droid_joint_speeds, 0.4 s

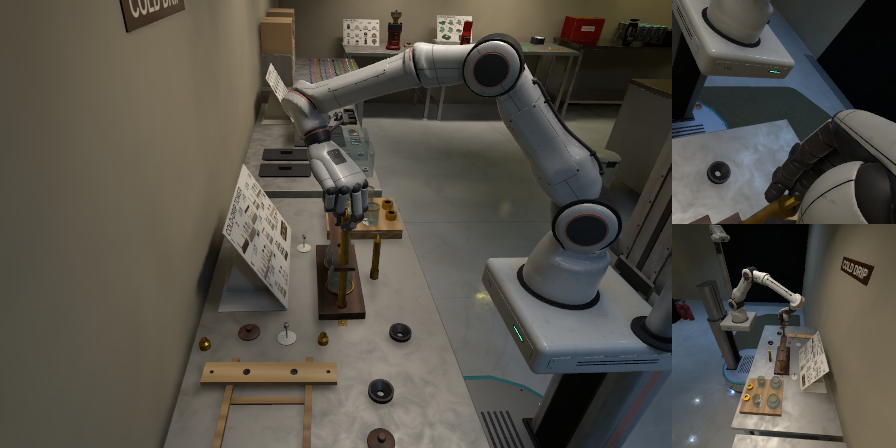R joints 26 35 78 -27 126 162, 528 -175 307, -1 1 -100, -59 81 1, 11, tips 22 49 176, 34 82 178, 8 80 177, -14 61 80, -31 59 72. Torso joints 553. Base. Camera 618 702 840, -7 -85 -53, -100 6 3

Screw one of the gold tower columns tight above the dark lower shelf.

[0.00, 0.00, 0.00, 0.00, 0.00, 0.00, 0.87, -0.006, -0.050, 0.013, 0.007, 0.032, 0.010, 0.000, 0.027, 0.010, 0.000, 0.000, 0.000, 0.000, 0.000, 0.000, 0.000, 0.000, 0.000, 0.000]
